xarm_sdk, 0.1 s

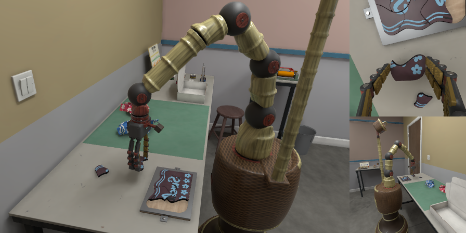R 520 200 78, 1 0 -100, 28 96 0, 81. Base. Camera 346 977 653, 5 -90 -43, -100 -8 5
arm.set_servo_cartesian([520.2, 199.9, 77.5, -179.9, 0.3, 164.0])
arm.set_gripper_position(521)
base.move(0.0, 0.0, 0.0)

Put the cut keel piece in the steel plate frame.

arm.set_servo_cartesian([490.5, 227.7, 79.5, -180.0, -0.1, 182.5])
arm.set_gripper_position(504)
